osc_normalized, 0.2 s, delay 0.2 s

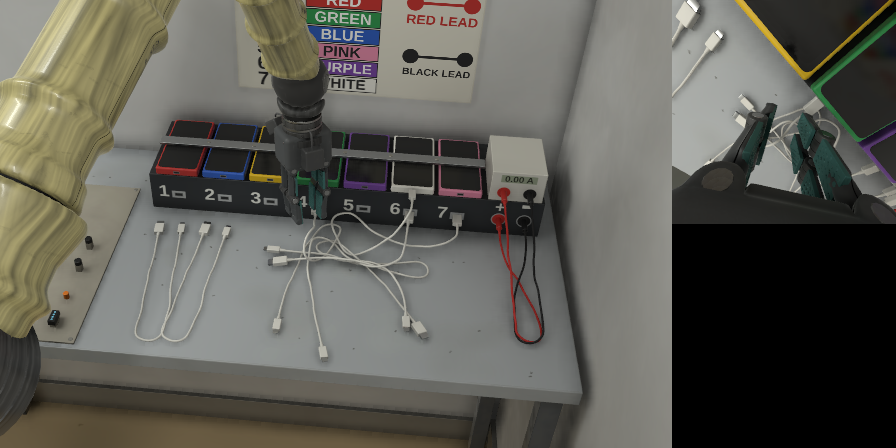R 801 -227 74, -8 -8 -99, 73 -69 0, 30. Base. Camera -232 -666 974, 72 27 -64, 37 -93 3

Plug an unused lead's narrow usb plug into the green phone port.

[-0.088, 0.039, -0.037, 0.011, -0.006, 0.502, 0.46, 0.000, 0.000, 0.000]
